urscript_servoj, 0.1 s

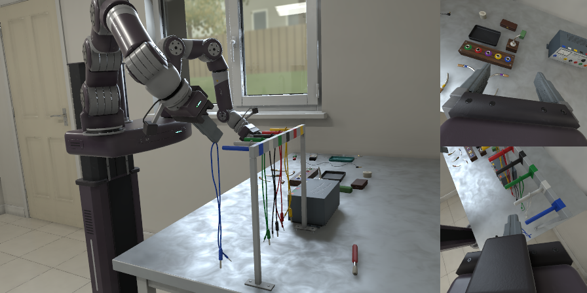R joints 32 39 10 77 -134 -73 56, 526 -294 1122, 24 66 -71, 94 -34 0, 0. L joints 58 -1 81 94 124 49 9, 354 396 961, 79 8 -61, 13 -99 3, 94. Torso joints 788. Base. Camera 958 -1003 1243, -50 85 -18, 86 50 -6
servoj([0.5511, 0.6862, 0.1732, 1.3352, -2.3365, -1.2679, 0.9833]) # right
rq_move(255) # right
servoj([1.0157, -0.0192, 1.4191, 1.6380, 2.1621, 0.8559, 0.1497]) # left
rq_move(0) # left
set_torso([0.788])
set_base([0.000, 0.000, 0.0000])

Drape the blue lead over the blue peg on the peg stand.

servoj([0.5598, 0.7004, 0.1508, 1.2982, -2.3467, -1.3050, 1.0098]) # right
set_base([0.000, 0.000, -0.0002])
